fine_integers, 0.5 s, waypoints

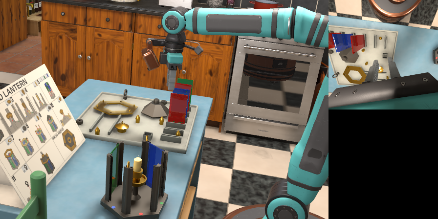R 456 -254 220, 0 1 -100, 5 100 1, 27. Camera 789 1118 731, -21 -89 -39, -98 19 8
45614,-25436,21998,837,31396,106,2651

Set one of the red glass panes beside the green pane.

39938,-34523,18523,5433,30991,19,2651
